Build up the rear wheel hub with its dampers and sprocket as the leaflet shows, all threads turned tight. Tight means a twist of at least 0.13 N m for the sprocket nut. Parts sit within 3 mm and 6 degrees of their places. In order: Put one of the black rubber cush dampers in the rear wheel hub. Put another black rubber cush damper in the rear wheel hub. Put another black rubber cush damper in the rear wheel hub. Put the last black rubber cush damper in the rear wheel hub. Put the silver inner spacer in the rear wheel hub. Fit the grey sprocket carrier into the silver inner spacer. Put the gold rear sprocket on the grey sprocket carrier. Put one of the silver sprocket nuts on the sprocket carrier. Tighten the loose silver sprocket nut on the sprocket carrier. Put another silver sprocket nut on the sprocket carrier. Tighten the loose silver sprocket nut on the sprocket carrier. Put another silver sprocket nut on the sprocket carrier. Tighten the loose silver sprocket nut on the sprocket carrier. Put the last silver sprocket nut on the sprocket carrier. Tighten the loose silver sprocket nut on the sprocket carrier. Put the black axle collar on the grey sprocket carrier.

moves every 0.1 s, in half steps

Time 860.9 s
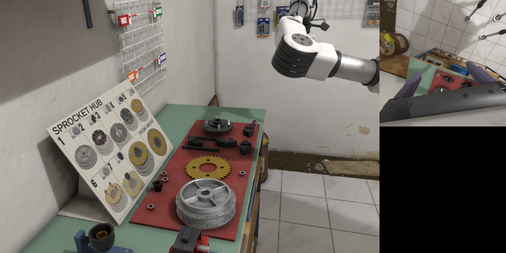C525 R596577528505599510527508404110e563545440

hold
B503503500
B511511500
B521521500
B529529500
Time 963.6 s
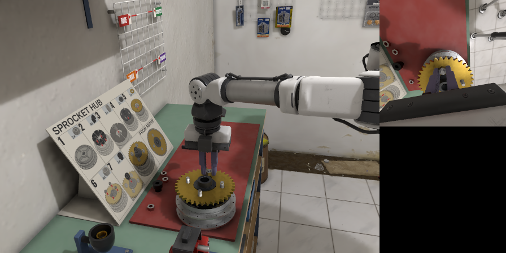C525 R508616422500600499594500466016e577548364

R501500501500622500500
R501500501500622500500e498520496
R501500501500622500500
R501500501500622500500e501516496
R501500501500622500500
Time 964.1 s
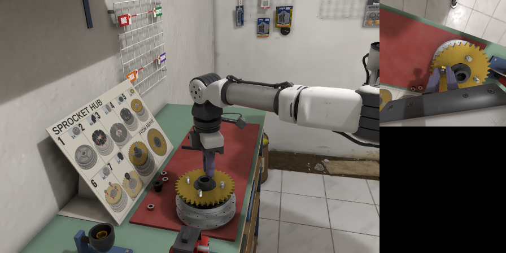C525 R507616422499600499512500401016e576553363

R501500501500622500500e499514499
R500500500500622500500
R500500500500624500500e499514499
R501500499500624500500
R501500499500622500500e497514500
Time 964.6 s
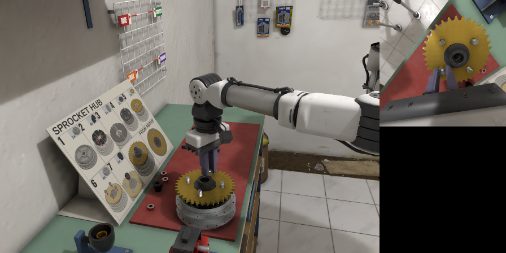C525 R508616423499600500417499444016e576557363

R500500500500622500500
R500500500500622500500e496512502
R500500500500622500500
R499500499500622500500e501504499
R499500499500622500500
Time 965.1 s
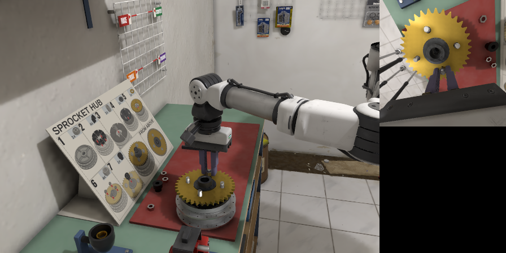C525 R508616423500600500413500548016e576561362

R499500499499622501500e501506499
R499500499499622501500
R499500499500622500500e501506499
R497500500500622500500
R497500500500614500510e501504499
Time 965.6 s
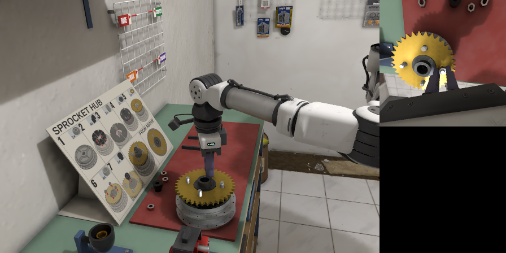C525 R508616422500600499503501600016e576563362

R497500500500574500508
R499500501500530500500
hold
hold
R500500500
hold
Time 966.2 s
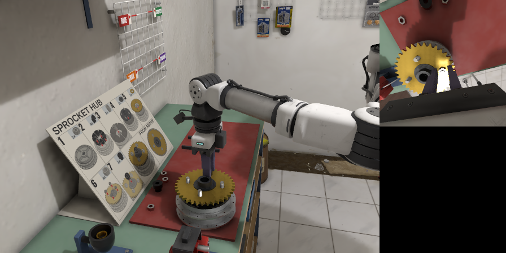C525 R508616423500600499536501593024e575563363

hold
R501500499501452501500
R501500499501402501500e506492497
R501500499500380500500
R500500500500380500500e503486500
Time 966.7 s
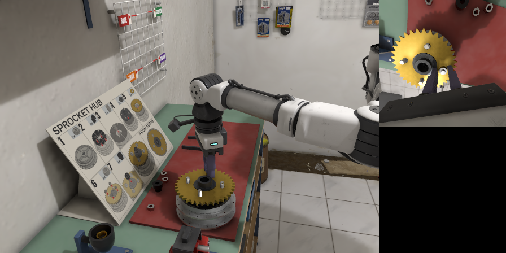C525 R508616422499600500471500596024e576562362

R500500500500378500500
R500500500500378500500e503486500
R500500500501378499500
R500500500501378499500e499488501
R500500500500378500500
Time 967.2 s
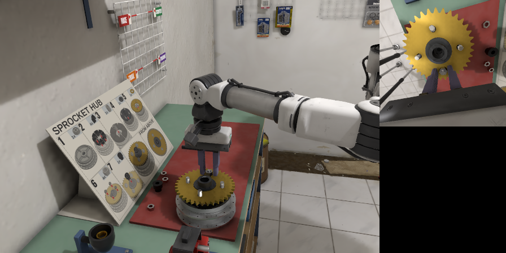C525 R508616422500600500402500518024e576560362

R500500500500380500500e500482503
R500502500500380500500
R499500499500378500500e499482504
R500500500500378500500
R501500499501378499500e502476504
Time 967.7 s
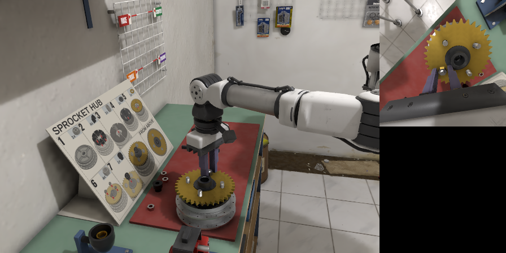C525 R508616422499600500438499421024e577556363

R501500501501378499500
R500498500500378500500
R500500500500380500500e502478504
R500500500500380500500
R500500500500378500500e500478506
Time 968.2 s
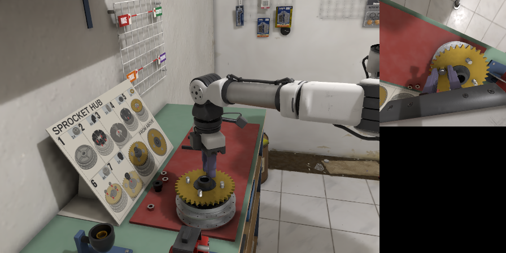C525 R508616422499600499541500409024e577550364

R500500500501378499500
R500500500500378500500e503474506
R500500500500380500500
R500500500500380500500e504470507
R500500500500386500483
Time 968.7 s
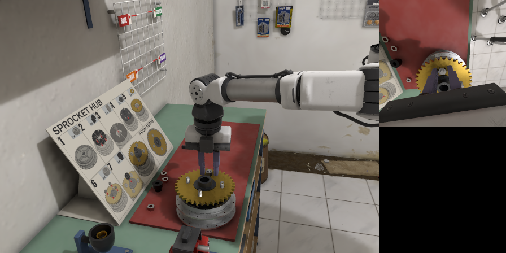C525 R508616422499600499600500494024e577544366

R500500500500426500500
hold
hold
R500500500500500500500
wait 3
R500498500500548500500e501506496
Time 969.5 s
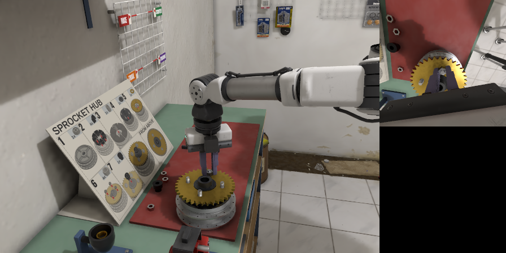C525 R508616422500600500599501516016e577542366

R500498500500594500500
R500498500500616500500e500524492
R500498500500618500500
R500498500500618500500e501520493
R500498500500618500500
